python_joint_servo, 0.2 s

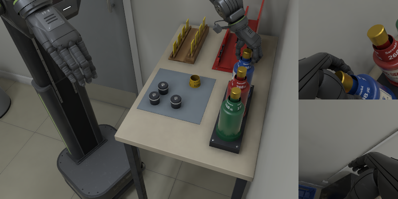R joints 134 41 -116 98 93 -69 55, 564 -174 490, 0 0 -100, 100 0 0, 81, tips 13 -10 103, 18 89 104, 3 90 105, -11 90 102, -24 88 86. L joints 85 53 -102 70 72 -40 35, 654 388 193, 0 0 -100, -99 -11 0, 36, tips 13 -13 105, 20 -61 106, 5 -62 106, -8 -35 48, -18 -35 43. Torso joints 922. Base. Camera 984 -358 823, -53 45 -72, 71 69 -9
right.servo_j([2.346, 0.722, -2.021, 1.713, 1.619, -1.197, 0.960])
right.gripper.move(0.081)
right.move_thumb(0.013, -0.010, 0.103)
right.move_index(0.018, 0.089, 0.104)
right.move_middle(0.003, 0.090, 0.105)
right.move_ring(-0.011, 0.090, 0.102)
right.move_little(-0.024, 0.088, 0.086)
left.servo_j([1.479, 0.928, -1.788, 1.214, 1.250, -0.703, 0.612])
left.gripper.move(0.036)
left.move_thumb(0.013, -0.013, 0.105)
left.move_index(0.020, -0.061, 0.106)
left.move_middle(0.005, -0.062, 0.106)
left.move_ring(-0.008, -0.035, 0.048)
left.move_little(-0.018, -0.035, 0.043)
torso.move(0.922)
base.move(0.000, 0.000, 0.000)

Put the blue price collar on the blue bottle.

right.servo_j([2.345, 0.721, -2.021, 1.711, 1.619, -1.197, 0.960])
left.servo_j([1.474, 0.926, -1.788, 1.210, 1.248, -0.699, 0.613])
left.gripper.move(0.037)
left.move_thumb(0.012, -0.013, 0.105)
left.move_index(0.020, -0.062, 0.105)
left.move_ring(-0.008, -0.034, 0.048)
left.move_little(-0.018, -0.034, 0.043)
